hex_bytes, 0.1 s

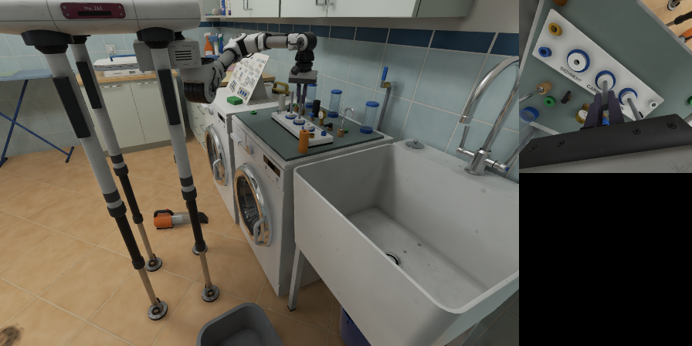R 177 309 1076, -1 100 0, -95 -1 32, 11. Base. Camera 1307, 0 53 85, 100 1 0

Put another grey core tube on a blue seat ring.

800801821800800800FFF800800800
